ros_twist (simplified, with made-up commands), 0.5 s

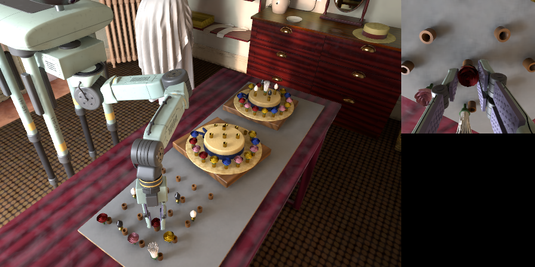R 742 -235 864, 12 -13 -99, 75 67 0, 26. Base. Camera 1152 -604 1639, -44 64 -63, 82 57 1

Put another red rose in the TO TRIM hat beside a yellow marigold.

twist: {linear: {x: -0.001, y: 0.002, z: 0.026}, angular: {x: 0.00, y: 0.00, z: 0.00}}
gripper: {position: 0.020}
cmd_vel: {linear: {x: 0.000, y: 0.000}, angular: {z: 0.000}}
